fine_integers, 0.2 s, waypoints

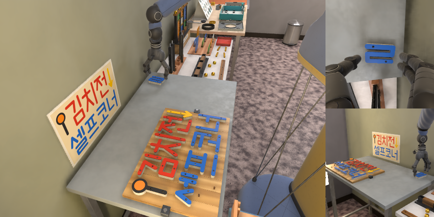R 762 -546 51, 4 -1 -100, 89 -45 4, 102, tips 0 -63 177, 15 62 178, -15 62 178. Base. Camera 685 655 724, 4 -78 -62, -100 0 -5
76215,-54555,5112,26522,16248,430,10224,0,-6286,17688,1517,6184,17813,-1517,6191,17812,0,0,0

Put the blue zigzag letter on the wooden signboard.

76234,-54620,3653,26479,16222,379,10239,0,-6345,17685,1517,6146,17815,-1517,6153,17814,1,2,4
